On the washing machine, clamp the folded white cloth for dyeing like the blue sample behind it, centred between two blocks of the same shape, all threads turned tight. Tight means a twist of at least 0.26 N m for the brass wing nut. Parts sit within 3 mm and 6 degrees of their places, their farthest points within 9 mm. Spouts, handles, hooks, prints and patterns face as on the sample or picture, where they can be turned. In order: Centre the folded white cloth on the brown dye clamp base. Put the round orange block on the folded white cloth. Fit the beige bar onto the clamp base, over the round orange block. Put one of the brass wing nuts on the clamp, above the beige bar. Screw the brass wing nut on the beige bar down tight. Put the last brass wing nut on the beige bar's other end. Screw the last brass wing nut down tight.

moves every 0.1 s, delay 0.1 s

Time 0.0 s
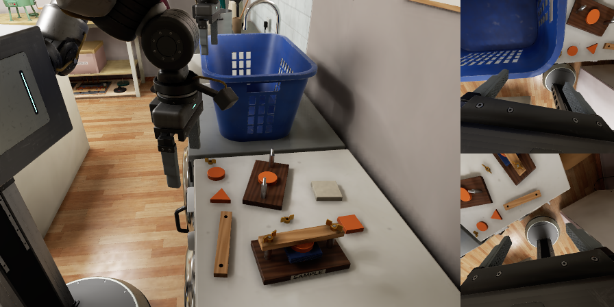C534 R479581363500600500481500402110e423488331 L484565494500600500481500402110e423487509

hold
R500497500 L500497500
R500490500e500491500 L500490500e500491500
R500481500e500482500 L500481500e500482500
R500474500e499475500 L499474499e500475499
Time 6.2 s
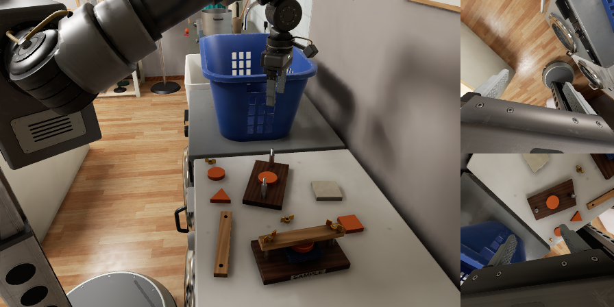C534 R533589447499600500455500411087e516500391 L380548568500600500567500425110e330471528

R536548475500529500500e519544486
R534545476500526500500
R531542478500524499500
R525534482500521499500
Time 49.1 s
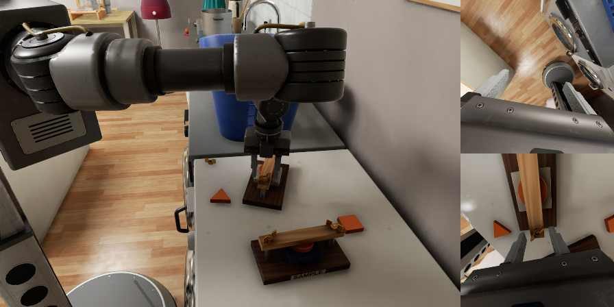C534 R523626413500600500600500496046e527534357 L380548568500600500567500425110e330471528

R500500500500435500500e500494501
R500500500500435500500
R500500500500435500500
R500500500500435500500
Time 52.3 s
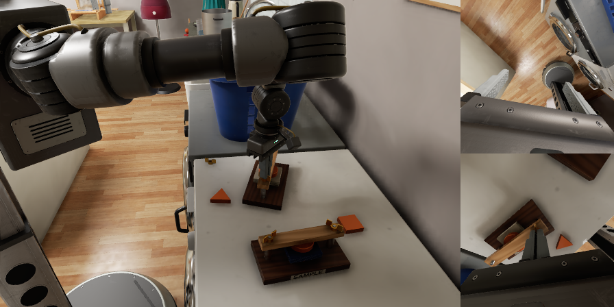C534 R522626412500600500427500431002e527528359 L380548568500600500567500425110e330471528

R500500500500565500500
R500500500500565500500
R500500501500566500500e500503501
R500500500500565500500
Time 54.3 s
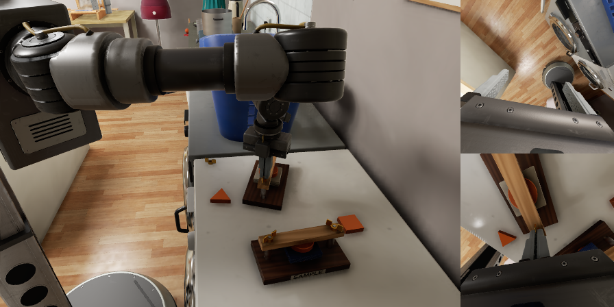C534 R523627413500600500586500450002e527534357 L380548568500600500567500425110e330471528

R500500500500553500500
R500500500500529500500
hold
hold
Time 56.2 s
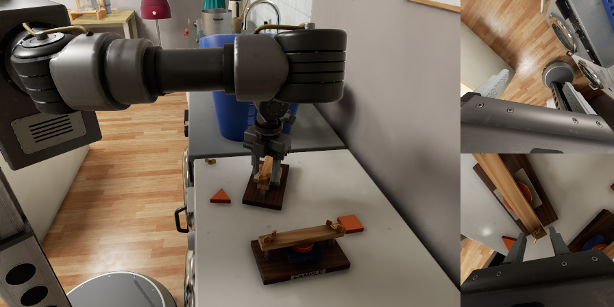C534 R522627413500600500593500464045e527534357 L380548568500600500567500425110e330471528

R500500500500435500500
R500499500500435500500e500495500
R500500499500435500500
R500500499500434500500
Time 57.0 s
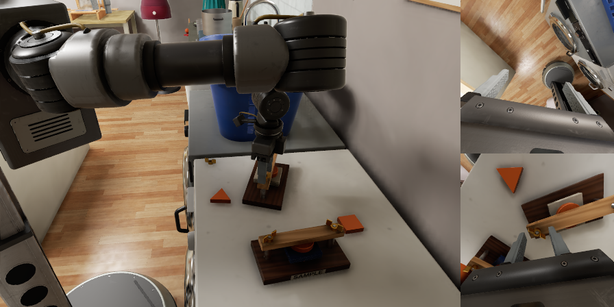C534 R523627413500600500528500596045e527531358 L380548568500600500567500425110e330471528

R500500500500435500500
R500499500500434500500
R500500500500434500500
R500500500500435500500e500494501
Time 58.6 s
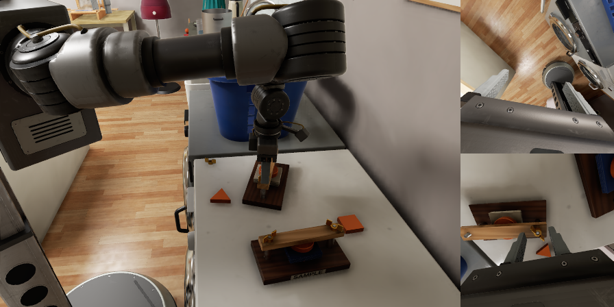C534 R523627413500600500493500400041e527528360 L380548568500600500567500425110e330471528

hold
hold
hold
hold
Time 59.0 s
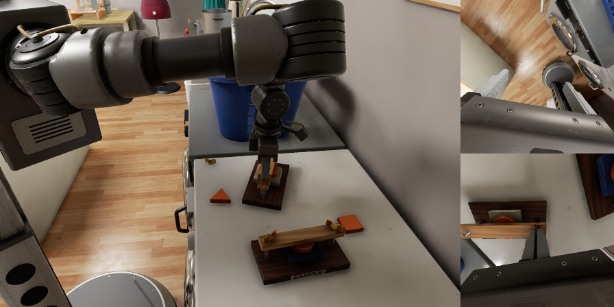C534 R523627413500600500494500400002e527528360 L380548568500600500567500425110e330471528

R500500500500514500500
R500500500500537500500
R500500500500556500500
R500500500500565500500
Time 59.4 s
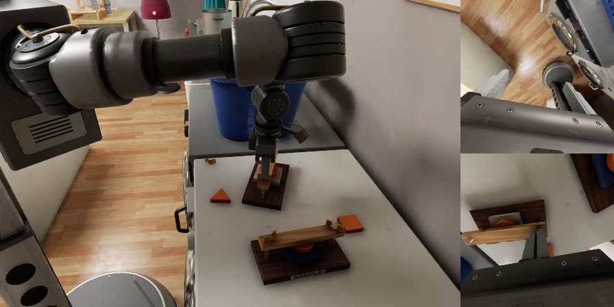C534 R523627412500600500473500404002e527528360 L380548568500600500567500425110e330471528

R500500500500566500500
R500500500500567500500
R500500500500566500500e500503499
R500500500500566500500
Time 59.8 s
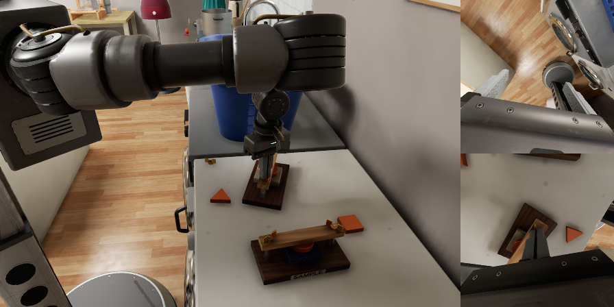C534 R523627412500600500408500460002e527531358 L380548568500600500567500425110e330471528

R500500500500566500500
R500500500500566500500
R500500500500566500500e500503499
R500500500500566500500
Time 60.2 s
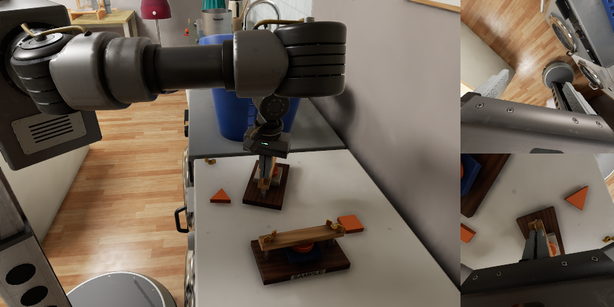C534 R522627412500600500412500547002e527533357 L380548568500600500567500425110e330471528

R500501500500566500500
R500503500499566500500
R500505500499566500500e501505501
R500507500500566500500e500504502
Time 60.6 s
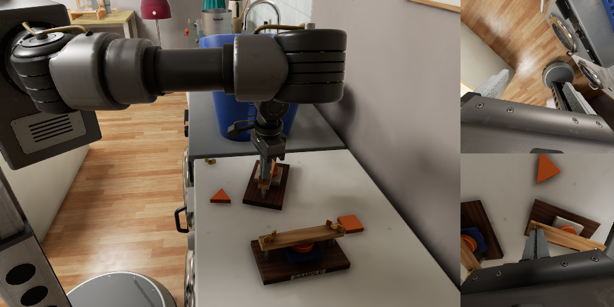C534 R522627413500600500481500598002e527535357 L379548568500600500567500425110e330471528

R500508499500566500500
R500508499500566500500e500501501
R500508499499566501500e500501504
R500508498499566501500e500502503
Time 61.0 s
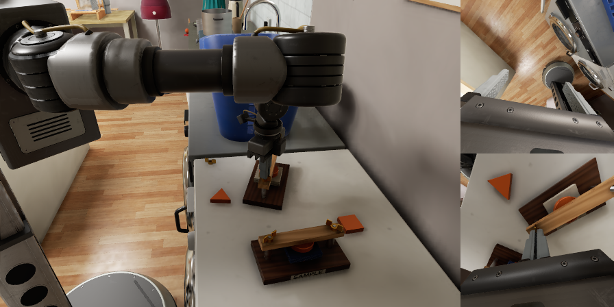C534 R522627413501600501565499576002e527535357 L379549568500600500567500425110e330471528

R500508498499566501500e501506499
R499508498500566501500e500509498
R499508498500566501500e500507499
R499508498500566501500e500498502
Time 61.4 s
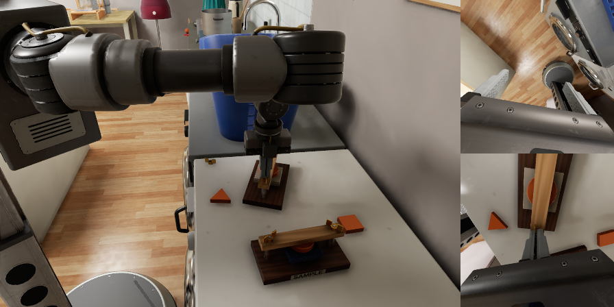C534 R523627413501600500600499496002e527536357 L379549568500600500567500425110e330471528

R499508498500558501500e500498502
R498508498500544501500
R498508498500533501500
R498508498500529501500
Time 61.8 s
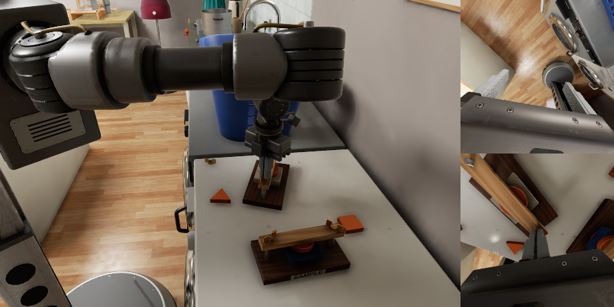C534 R523627413501600500569500428002e527535357 L379548568500600500567500425110e330471528

R498508498500522501500
R498508499500512501500
hold
hold
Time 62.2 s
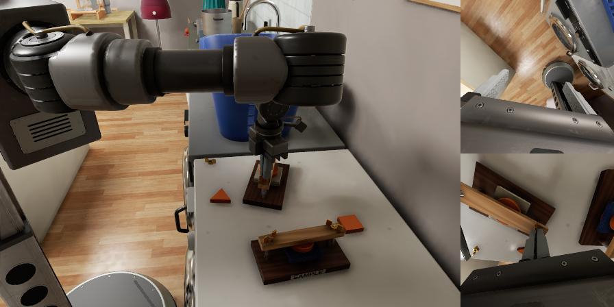C534 R523627413501600501544500410002e527536357 L379548568500600500567500425110e330471528

hold
R498504499
R498501498
hold
R498500499499499500540
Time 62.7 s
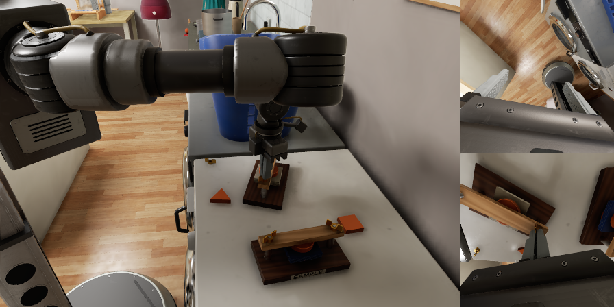C534 R523627413500600501543500410002e527536357 L380549568500600500567500425110e330471528

R498500499499499500540
R499500499500499501540
R500501500500499501529
hold
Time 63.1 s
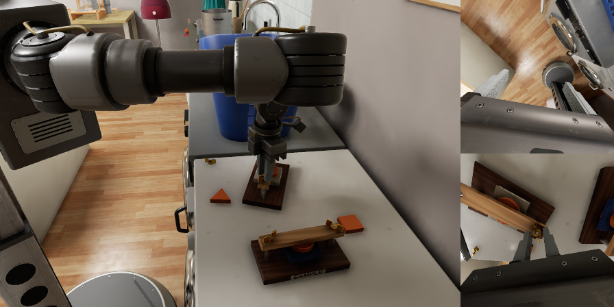C534 R522627412500600500544500410038e527536357 L379548568500600500567500425110e330471528

hold
R500499500500496500500
R500499500500476500500
R500499500500454500500e500494502
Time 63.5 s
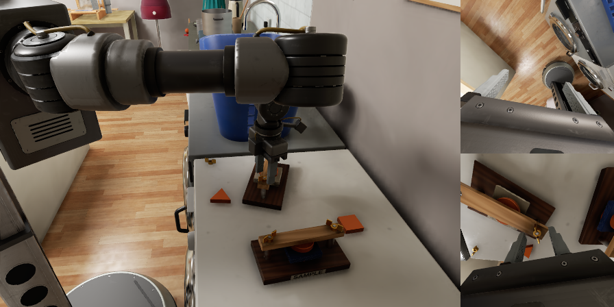C534 R523627413500600500546500411046e527536357 L380548568500600500567500425110e330471528

R500500500500440500500
R500500500500437500500
R500500500500437500500e500495501
R500500500500437500500
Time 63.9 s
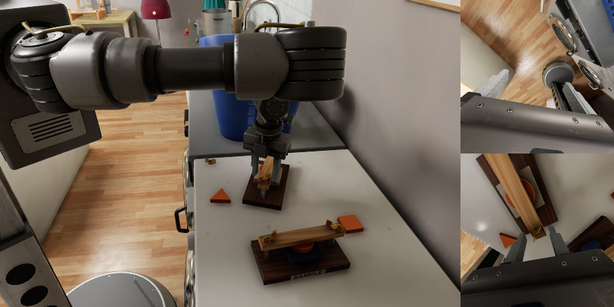C534 R523627413500600500593500463046e527534358 L380548568500600500567500425110e330471528

R500499500500437500500
R500500500500436500500e500495501
R500500500500436500500
R500500500500437500500
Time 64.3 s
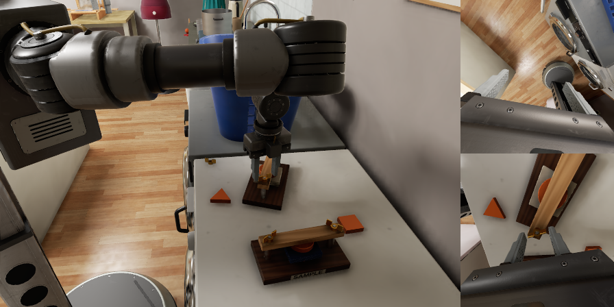C534 R523627413500600500589500546046e527532358 L380548568500600500567500425110e330471528

R500500500500437500500e500495500
R500500500500436500500
R500500500500436500500
R500500500500440500460e500494501
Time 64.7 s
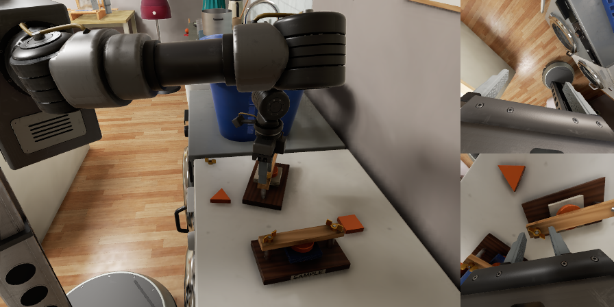C534 R523627413500600500523500597046e527530359 L380548568500600500567500425110e330471528

R500500500500461500460
R500500500500483500460
hold
hold
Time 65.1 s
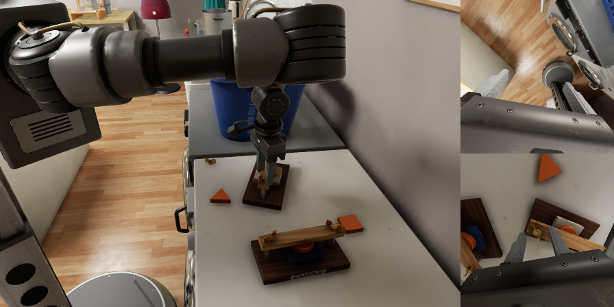C534 R523627413500600500467500594046e527529360 L380548568500600500567500425110e330471528

hold
R500500500500500500466
hold
hold
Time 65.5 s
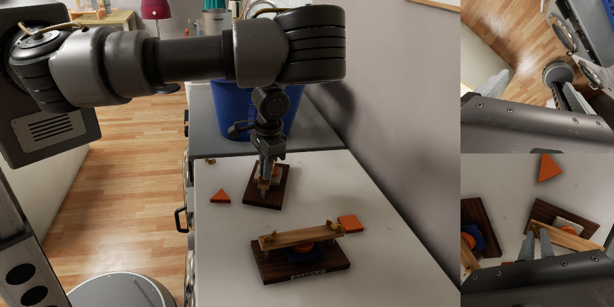C534 R523627413500600500467500594003e527529360 L380548568500600500567500425110e330471528

hold
hold
R500502500
R500504500500502500500
R500506500500514500500
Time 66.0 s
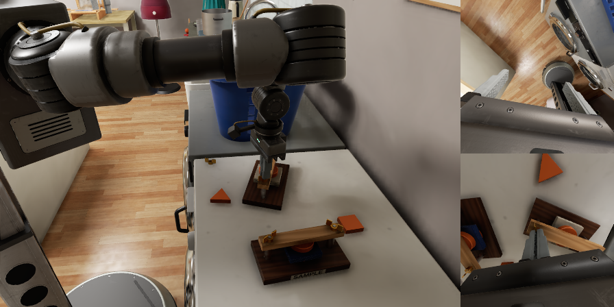C534 R523627413500600500467500594002e527529360 L379548568500600500567500425110e330471528

R500507500500527500500
R500508500500535500500
R500508500500537500500
R500508500500538500500e500504501
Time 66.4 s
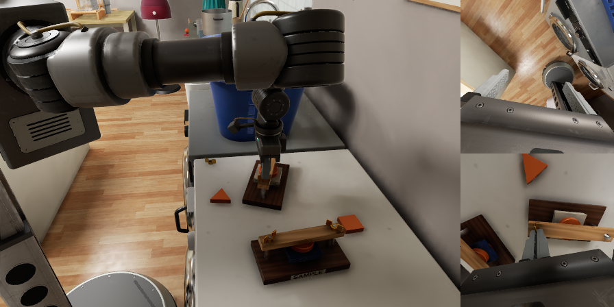C534 R523627413500600500502500600002e527530359 L379548567500600500567500425110e330471528

R500508500500538500500
R500508500500538500500
R500508500500538500500
R500508500500538500500
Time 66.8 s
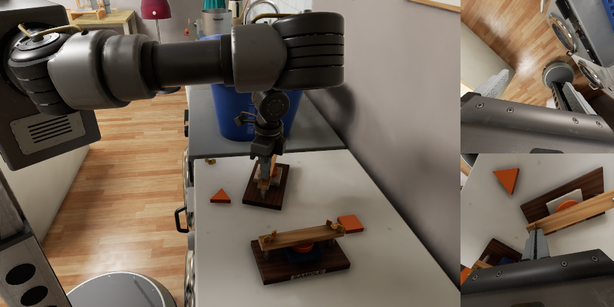C534 R523627412500600500556500583002e527531359 L379548567500600500567500425110e330471528

R500508501500538500500
R500508501500538500500
R500508501500538501500e501503500
R500508501500538501500
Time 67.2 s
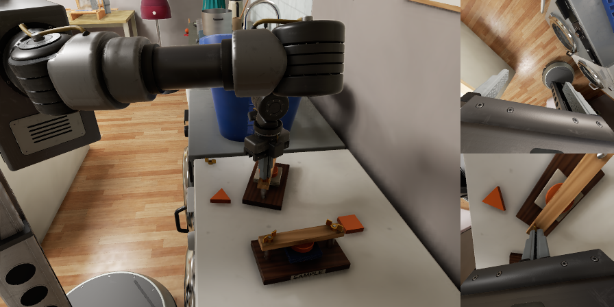C534 R523627412501600500586499551002e527533358 L379548567500600500567500425110e330471528

R500508501500538501500
R500508501500537500500
R500507501500537500500
R501507501500538500500
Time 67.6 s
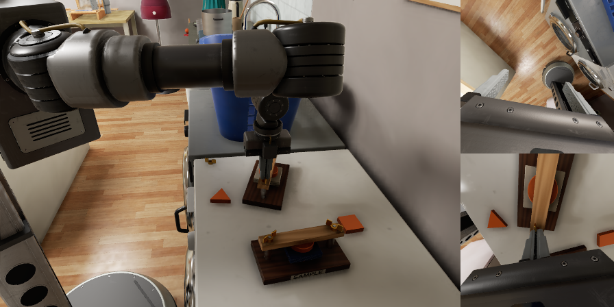C534 R522627412501600500600499504002e527533358 L379548567500600500567500425110e330471528

R501507501500538501500
R501507501500538501500e500503501
R501501501500500500500
hold
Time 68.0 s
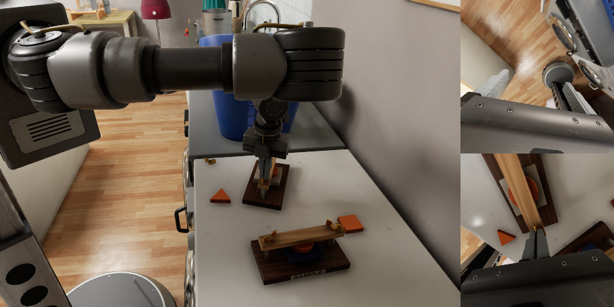C534 R522627412500600500591500458002e527535358 L379548567500600500567500425110e330471528

hold
hold
R500501499
hold
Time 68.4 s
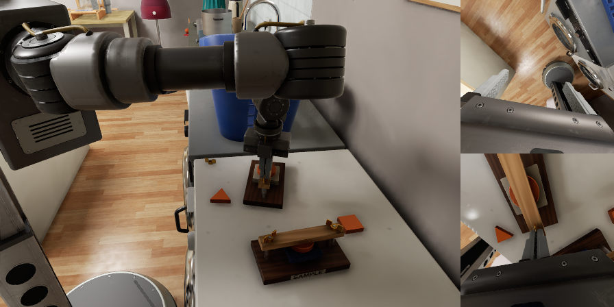C534 R523627413500600500596500472002e527534358 L379548568500600500567500425110e330471528

R500503499
R500505499
R500507499500502501500
R500508499500505501500
R500509499500510501500
R500509499500516500500
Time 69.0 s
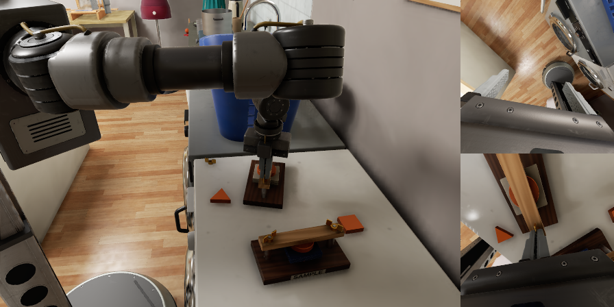C534 R523627413500600500596500471002e527534358 L379548568500600500567500425110e330471528

R500509499500516500500
hold
R500509499500505501500
hold
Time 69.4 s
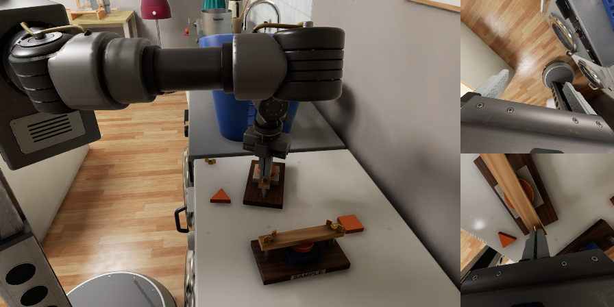C534 R523627413501600500590499457002e527535358 L379548568500600500567500425110e330471528

hold
R500505499
R500502499
hold
R500502499500502500519
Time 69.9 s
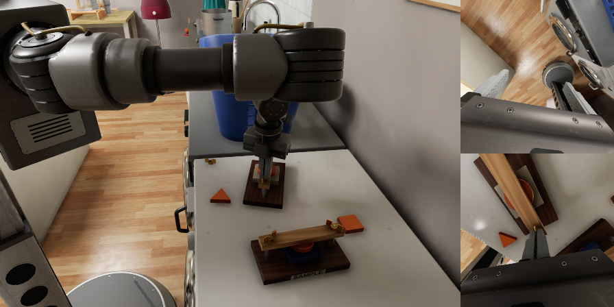C534 R523627413500600500590500456002e527535358 L379548568500600500567500425110e330471528

hold
hold
hold
hold
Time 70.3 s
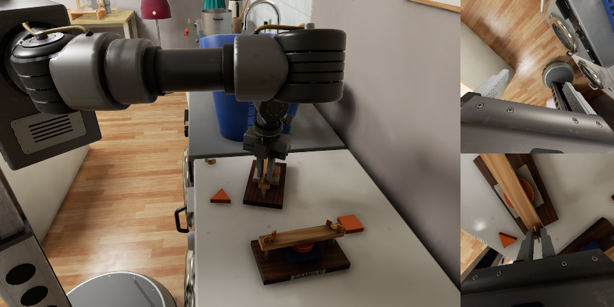C534 R523628413500600500589500455021e527535357 L379548568500600500567500425110e330471528

hold
R500498500
R500488500e499490501
R497479504500499500529e499480504
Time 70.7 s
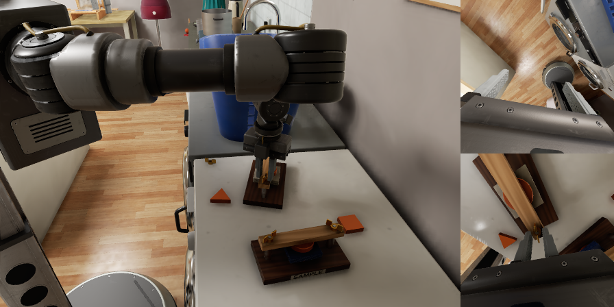C534 R523627413500600500589500454021e527534357 L380548568500600500567500425110e330471528

R485480518500498500500e500481519
R471490533500497500500e501490537
R461504545500496500500e500501554
R458515549500495501500e497509561
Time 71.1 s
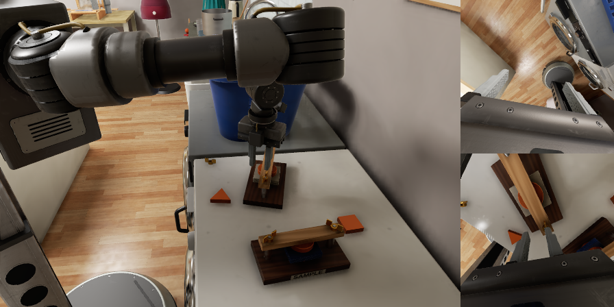C534 R516621421500600500590500457046e527529370 L379548567500600500567500425110e330471528

R457522550500494501500e492515567
R458523549500494500500
R458522548500494500500
R460521545500495500500
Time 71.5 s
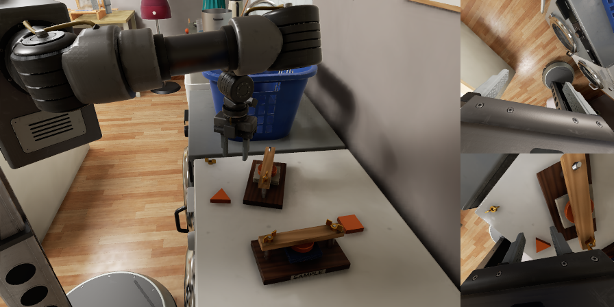C534 R501628438500600500593500463050e525533390 L380548568500600500567500425110e330471528

R465518540501495500500
R471516534501495500500e481511540
R478512526501496500500
R485508518500496500500
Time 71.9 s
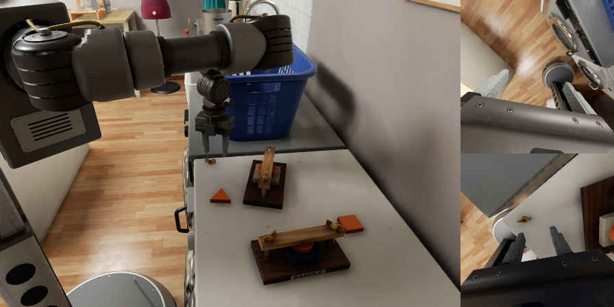C534 R487636455500600500595500470050e518540410 L379549568500600500567500425110e330471528

R491504509
hold
hold
hold
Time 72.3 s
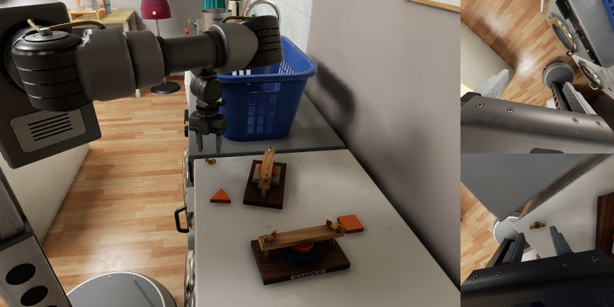C534 R483638460500600499596500473050e514541416 L380548568500600500567500425110e330471528

hold
hold
R500508500
R501515501501499500500
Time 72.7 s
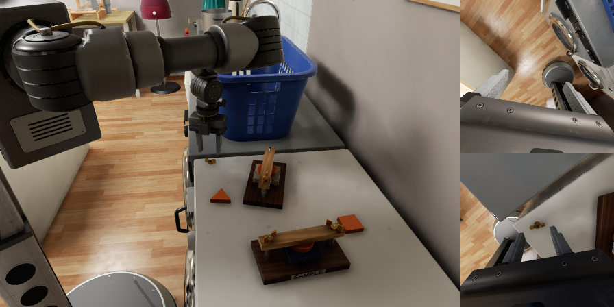C534 R483639460500600500596500473050e515542416 L379548568500600500567500425110e330471528

R501521500
R501521500500499500500
R500519500
R500513501
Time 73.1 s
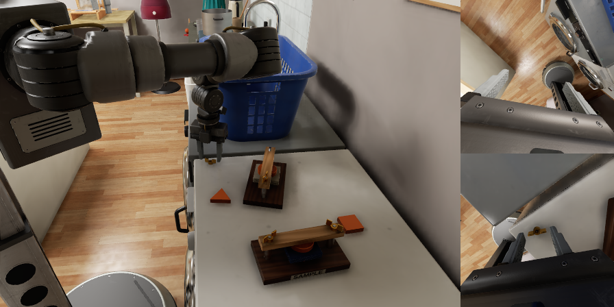C534 R483646460500600500597500474050e514547416 L380548568500600500567500425110e330471528

R500507500
hold
hold
hold
R500500500500500500482
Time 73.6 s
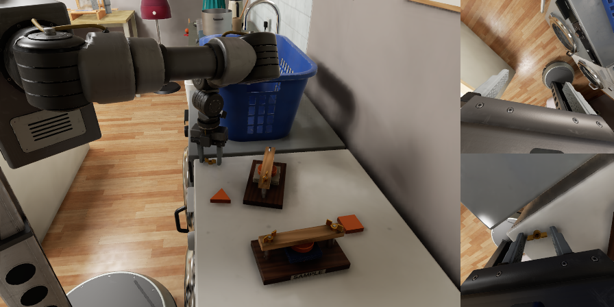C534 R483649460500600500597500475050e514550417 L380548568500600500567500425110e330471528

hold
hold
hold
hold
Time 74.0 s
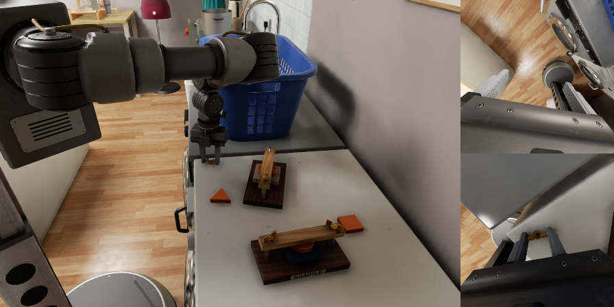C534 R483649460500600500597500475037e514550417 L380548568500600500567500425110e330471528

hold
R500500499500500500494
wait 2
R500500500
hold
R500499500
R500495500
R501490500501499500500
R504485499501493500500
